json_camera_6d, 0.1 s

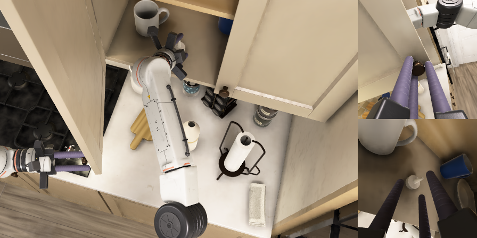R -4 -231 1252, 28 -45 85, 26 -82 -52, 58. L -259 112 1098, 100 -2 6, 3 99 -15, 32. Camera 1582, 4 -39 -92
{"right": {"position": [-0.004, -0.231, 1.252], "rotation": [-0.924, -0.366, 0.113, 0.260, -0.816, -0.516], "gripper": 0.058}, "left": {"position": [-0.259, 0.112, 1.098], "rotation": [0.059, -0.148, -0.987, 0.027, 0.989, -0.146], "gripper": 0.032}}

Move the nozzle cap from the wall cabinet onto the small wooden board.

{"right": {"position": [0.001, -0.242, 1.268], "rotation": [-0.924, -0.365, 0.112, 0.259, -0.814, -0.520], "gripper": 0.058}, "left": {"position": [-0.259, 0.111, 1.096], "rotation": [0.055, -0.147, -0.988, 0.030, 0.989, -0.145], "gripper": 0.000}}
